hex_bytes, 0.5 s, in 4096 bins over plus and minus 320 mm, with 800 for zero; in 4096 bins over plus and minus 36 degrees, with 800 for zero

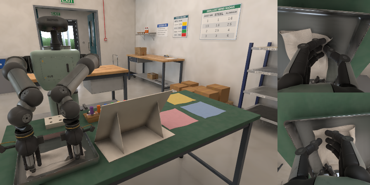R -440 504 585, -1 100 4, -51 -4 86, 8, tips 0 -13 145, 23 12 146, 0 12 146, -23 12 147. L -289 515 669, -1 100 3, 49 3 -87, 0, tips 0 7 143, 23 -3 145, 0 -11 146, -23 -4 145. Base. Camera 537, 0 30 95, 100 0 0

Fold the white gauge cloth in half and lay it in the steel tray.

8017FE7FF7E58147FFC418007C480080083A800800839800800839800800800800800800800FFF800800800800800800800800800800800800800800800
